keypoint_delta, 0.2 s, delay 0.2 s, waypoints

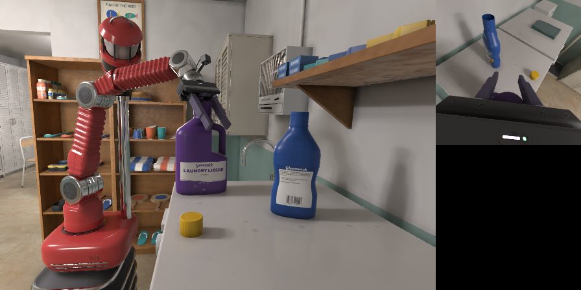R 0 38 685, 44 69 -57, -79 0 -61, 57. Camera 1360, 0 14 99, 100 -3 0

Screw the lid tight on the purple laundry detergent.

R506528502465484442463481483
